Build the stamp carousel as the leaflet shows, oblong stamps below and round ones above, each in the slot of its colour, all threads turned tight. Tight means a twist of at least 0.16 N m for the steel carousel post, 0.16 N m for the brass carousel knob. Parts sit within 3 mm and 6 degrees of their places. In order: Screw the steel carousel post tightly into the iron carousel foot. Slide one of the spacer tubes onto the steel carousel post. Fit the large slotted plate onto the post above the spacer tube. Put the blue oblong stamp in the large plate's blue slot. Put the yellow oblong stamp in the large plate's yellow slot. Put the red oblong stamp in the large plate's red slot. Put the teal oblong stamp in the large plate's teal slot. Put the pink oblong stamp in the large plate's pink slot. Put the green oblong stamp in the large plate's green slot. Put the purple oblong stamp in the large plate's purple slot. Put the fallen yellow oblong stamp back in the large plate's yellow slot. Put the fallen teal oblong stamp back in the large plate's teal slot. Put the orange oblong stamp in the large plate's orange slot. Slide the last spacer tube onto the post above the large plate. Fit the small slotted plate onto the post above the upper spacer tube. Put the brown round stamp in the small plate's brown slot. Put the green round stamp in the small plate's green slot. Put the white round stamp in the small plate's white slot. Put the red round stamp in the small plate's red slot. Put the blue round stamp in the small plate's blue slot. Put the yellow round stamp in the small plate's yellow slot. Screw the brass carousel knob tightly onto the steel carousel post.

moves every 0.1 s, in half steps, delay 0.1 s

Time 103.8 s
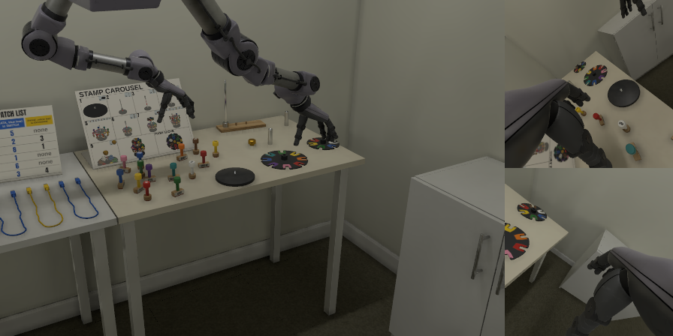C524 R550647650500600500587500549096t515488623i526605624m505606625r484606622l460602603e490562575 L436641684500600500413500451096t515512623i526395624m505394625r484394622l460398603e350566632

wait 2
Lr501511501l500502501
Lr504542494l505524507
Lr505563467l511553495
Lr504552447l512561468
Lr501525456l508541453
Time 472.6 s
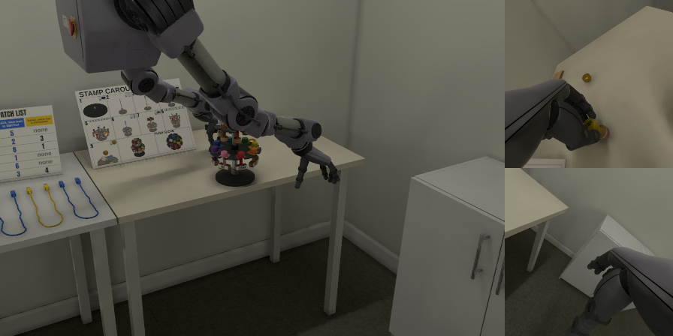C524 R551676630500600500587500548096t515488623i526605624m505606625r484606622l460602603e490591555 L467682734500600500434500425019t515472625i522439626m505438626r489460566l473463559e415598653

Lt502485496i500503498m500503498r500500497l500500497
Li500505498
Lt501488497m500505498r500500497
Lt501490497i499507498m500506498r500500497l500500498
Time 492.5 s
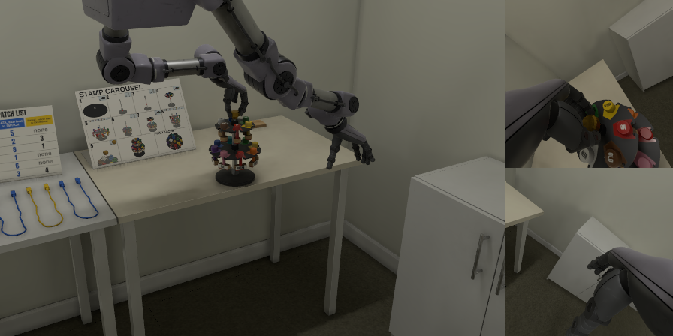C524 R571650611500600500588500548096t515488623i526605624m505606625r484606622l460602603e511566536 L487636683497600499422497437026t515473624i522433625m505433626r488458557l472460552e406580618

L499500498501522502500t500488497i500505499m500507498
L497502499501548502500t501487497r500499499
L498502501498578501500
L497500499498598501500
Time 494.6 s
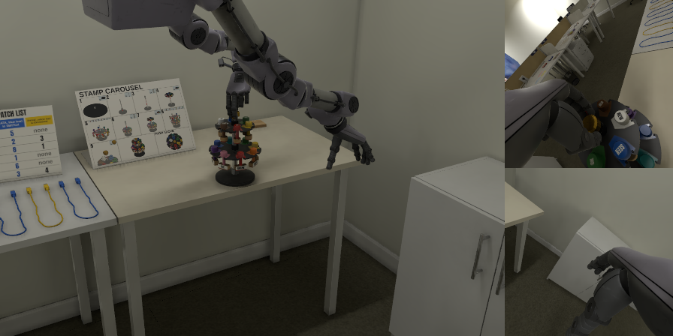C524 R571650611500600500588500548096t515488623i526605624m505606625r484606622l460602603e511566536 L487636683502600503520497598029t516475624i522431625m505431626r488457556l472459551e455560642

Lt499505500i500496500r500501505l500501504
Lt499503500i500498500r500501505l500501505
L500500500500496500500r500501505l500501505
L500502500500478500500t500499500r500501504l500501504
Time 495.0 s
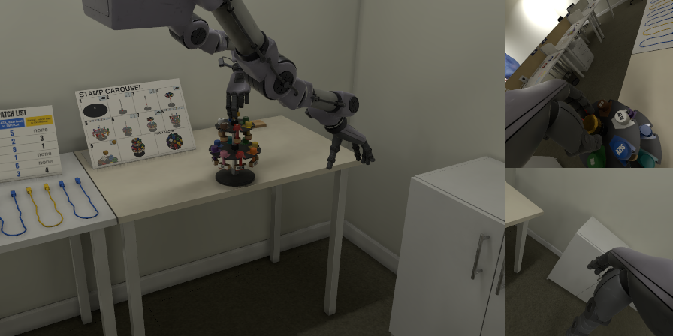C524 R571650611500600500588500548096t515488623i526605624m505606625r484606622l460602603e511566536 L487636683502600503520497598038t515480624i523427625m505427625r488458560l472460554e455560642

L498502501500454500500m500501500r500502504l500501503
L497502499500428500500l500501502
L497500499500406500500
L499500498500396500500r500500501l500501501
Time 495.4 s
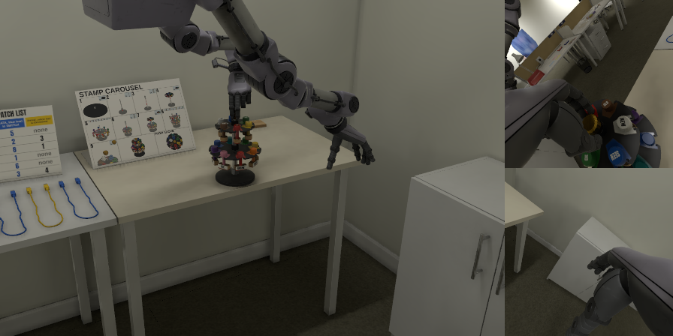C524 R572650611500600500588500548096t515488623i526605624m505606625r484606622l460602603e511566536 L487636683501600504488496599037t515479624i523427625m505427625r489460565l473462558e446563643

L499498498499392498500
L501498497498394497500
L499500498498390497500
L502500499500392496500
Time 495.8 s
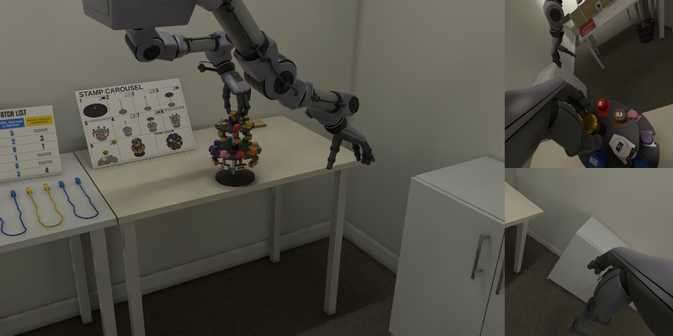C524 R571650611500600500588500548096t515488623i526605624m505606625r484606622l460602603e511566536 L487636683497600503422496563037t515479624i523427625m505427625r489460566l473463559e420569640

L502500499501392497500
L502500499501392497500
L503500498502390496500
L502500499502392496500
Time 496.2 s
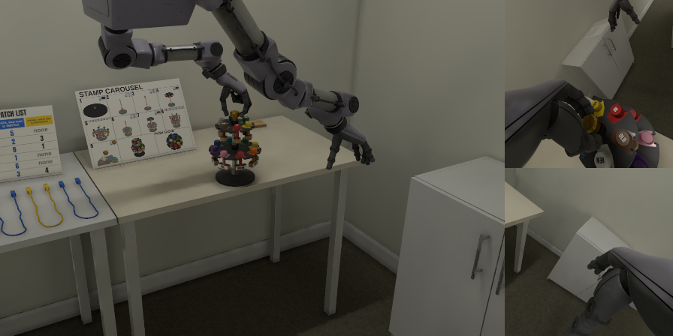C524 R571650611500600500588500548096t515488623i526605624m505606625r484606622l460602603e511566536 L487636683496600500401496489037t515479624i523427625m505427625r489460566l473463559e404573630

L503500501502394499500
L503498501503392501500
L503500501503392501500
L501500502504392500500
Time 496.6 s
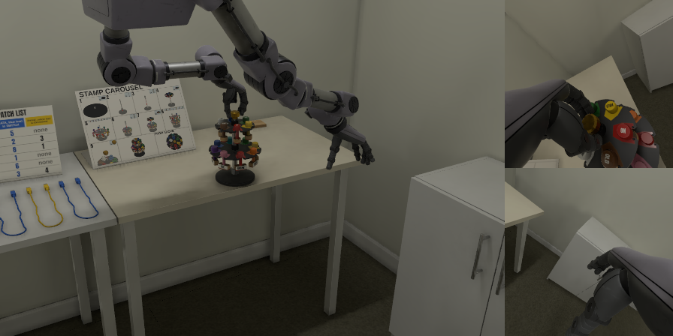C524 R571650611500600500588500548096t515488623i526605624m505606625r484606622l460602603e511566536 L487636682498600498438497422037t515479624i523427625m505427625r489460566l473463559e409582614

L501500502503392501500
L501500502503394501500
L501498502502394503500
L501498502502392503500
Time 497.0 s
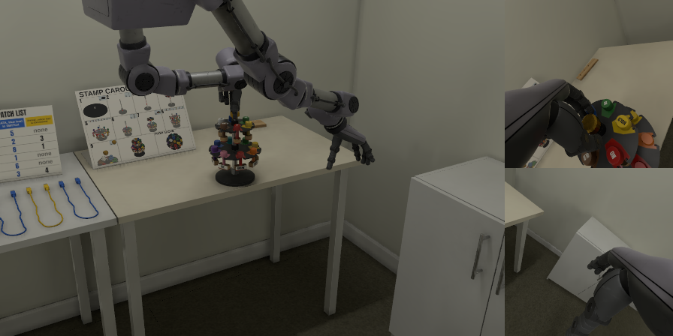C524 R571650611500600500588500548096t515488623i526605624m505606625r484606622l460602603e511566536 L488636683501600498512498401037t515479624i523427625m505427625r489460566l473463559e426585607

L501498502502392503500
L500500500501394502500
L500498500499398503500
L498496501499414503500
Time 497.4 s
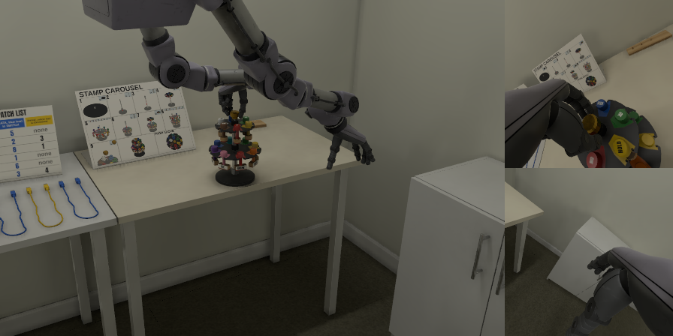C524 R571650611500600500588500548096t515488623i526605624m505606625r484606622l460602603e511566536 L488636683502600500579499438037t515479624i523427625m505427625r489460566l473463559e447580612

L498496501499436503500t500499500i500502500m500501500
L497500499499464503500t500496500i500505500m500505500
hold
Lt500496500i500505500m500505500
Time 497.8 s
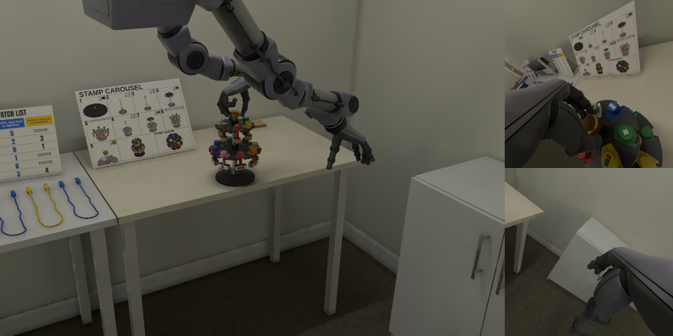C524 R571650611500600500588500548096t515488623i526605624m505606625r484606622l460602603e511566536 L487636683500600500598500481034t515478624i523429625m505429625r489460566l473463559e457573620

Lt500496500i500505500m500505500
Lt500501500i500505500m500505500
Lt500499500i500501500m500501500
Lt501494499i500502499m500501499r500500499l500500499
L502500499t501488497i500503498m500502498r500500497l500500497
Lt501487497i500505498m500504498
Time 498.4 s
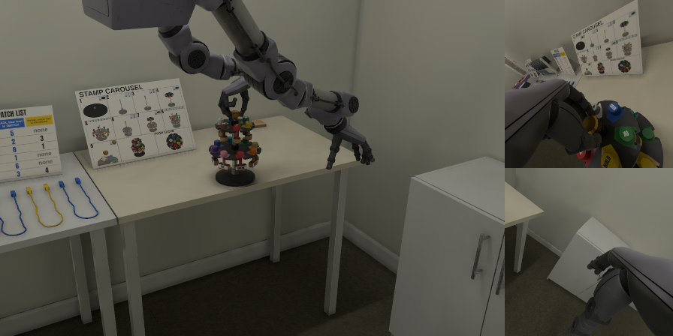C524 R571650611500600500588500548096t515488623i526605624m505606625r484606622l460602603e511566536 L487636683500600500598500482028t515476624i522433626m505434625r489460566l473463559e457573620

Lm500505498r500500497
Li499507499m500506498r500500497l500500498
Ll500500498
Lr500500497l500500498
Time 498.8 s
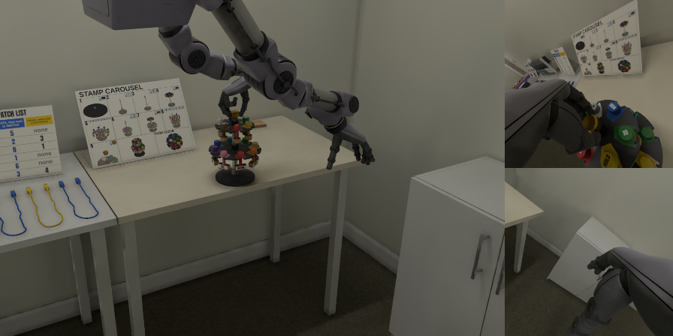C524 R571650611500600500588500548096t515488623i526605624m505606625r484606622l460602603e511566536 L487636683500600500598500482026t515474624i522433625m505434625r489460562l473463556e457573620

Lr500500497l500500498
hold
Lr500499497l500499498
hold
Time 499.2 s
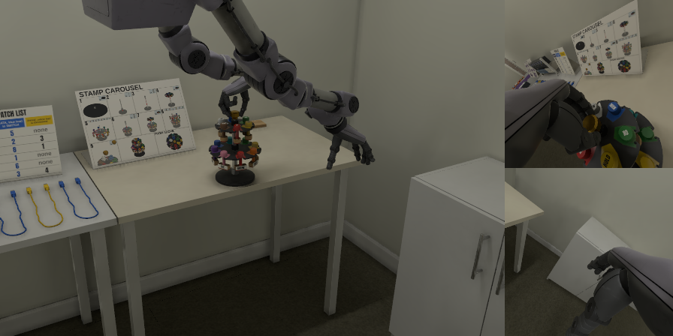C524 R571650611500600500588500548096t515488623i526605624m505606625r484606622l460602603e511566536 L487636683500600500598500482026t515474624i522434625m505434625r489460558l473462554e457573620

L501498502
Lr500499499l500499499
hold
hold
L500500500500522500500
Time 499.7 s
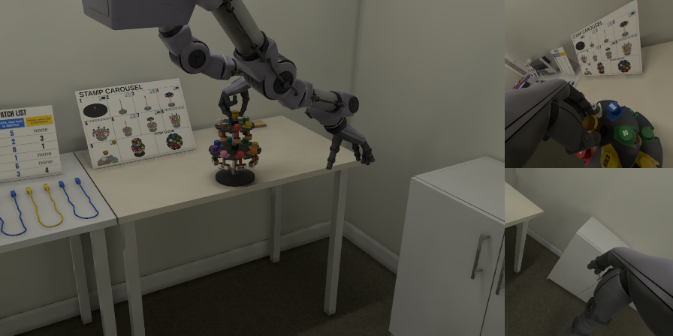C524 R571650611500600500588500548096t515488623i526605624m505606625r484606622l460602603e511566536 L487636683500600500598500482026t515474624i522434625m505434625r488458556l472461552e458573620

L500500500500548500500r500499499l500499499
L500500500500574500500
L501500502500594500500
L500500500500604500500
